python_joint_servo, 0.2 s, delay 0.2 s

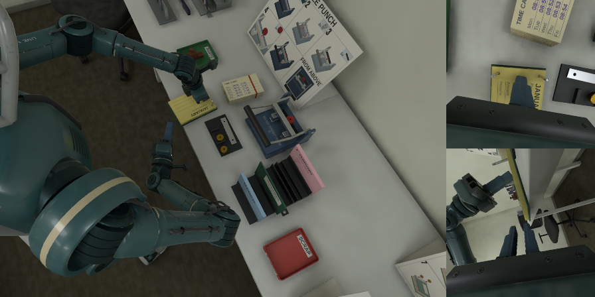R joints 36 32 -109 95 104 62 38, 383 -20 829, 84 53 -5, -7 2 -100, 14. L joints 69 3 -98 59 67 -57 -146, 553 -35 829, 25 -14 -96, -49 -87 0, 0. Torso joints 464. Base. Camera 113 -405 1745, 33 19 -93, 61 -79 5
right.servo_j([0.623, 0.554, -1.905, 1.658, 1.813, 1.090, 0.669])
right.gripper.move(0.014)
left.servo_j([1.212, 0.059, -1.718, 1.028, 1.166, -1.003, -2.548])
left.gripper.move(0.000)
torso.move(0.464)
base.move(0.000, 0.000, 0.000)

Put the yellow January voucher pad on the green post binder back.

right.servo_j([0.685, 0.670, -1.916, 1.827, 1.854, 1.063, 0.578])
left.servo_j([1.232, 0.070, -1.710, 1.057, 1.173, -1.024, -2.538])
torso.move(0.463)
